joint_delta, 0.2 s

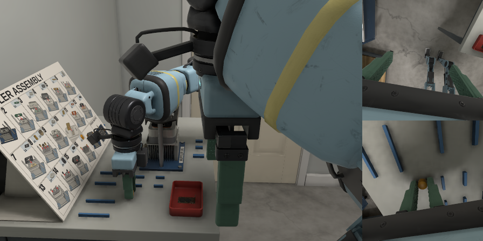R joints 109 13 -91 69 85 -85 60, 583 -55 16, 1 0 -100, -5 -100 0, 19. L joints 130 57 -71 113 -69 115 -118, 411 287 282, 0 0 -100, 0 -100 0, 110. Torso joints 417. Base. Camera 452 575 471, 1 -92 -39, -100 -1 0

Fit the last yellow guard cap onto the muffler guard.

R500500500500500500500481 B500500500
